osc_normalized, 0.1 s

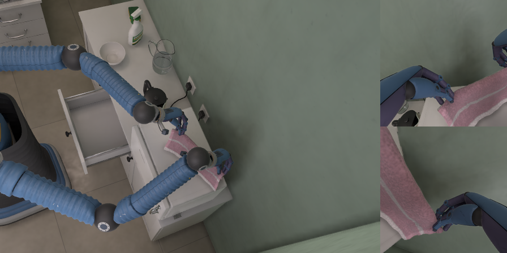R 860 -667 1286, 18 -40 -90, 94 33 4, 1, tips 15 30 144, 27 45 142, 6 48 143, -10 42 138. L 780 -449 1289, 24 -44 -86, -94 -33 -9, 0, tips 15 -35 144, 23 -41 141, 8 -48 143, -10 -41 136. Camera 307 -900 2775, 32 28 -91, 88 -44 17

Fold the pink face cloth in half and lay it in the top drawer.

[0.001, 0.002, 0.052, 0.000, 0.000, 0.000, 1.00, 0.000, 0.000, 0.000, 0.000, 0.000, 0.000, 0.000, 0.000, 0.000, 0.000, 0.000, 0.000, 0.001, 0.002, 0.054, 0.000, 0.000, 0.000, 1.00, 0.000, 0.000, 0.000, 0.000, 0.000, 0.000, 0.000, 0.000, 0.000, 0.000, 0.000, 0.000]
